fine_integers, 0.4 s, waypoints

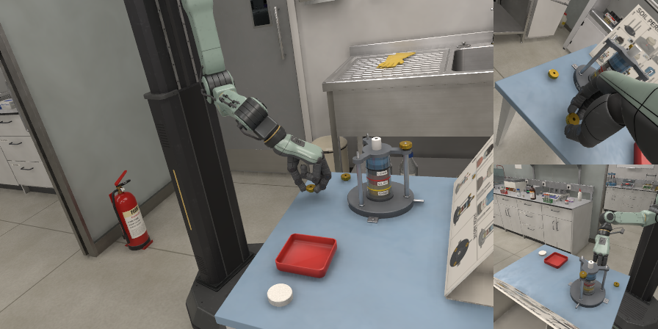R 503 -125 38, 0 0 -100, 89 46 0, 20, tips 20 36 148, 31 75 150, 8 74 150, -14 51 70. Base. Camera 1067 -914 562, -65 65 -40, 75 64 -19
50255,-12515,3830,16273,26807,3,1972,1976,3586,14834,3075,7494,14993,806,7441,14979,-1372,5085,6988,0,0,0

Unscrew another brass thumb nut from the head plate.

49849,-12422,1860,15847,27162,1,504,1952,4111,14728,3054,7273,14882,805,7227,14881,-1369,5082,6983,-7,0,1
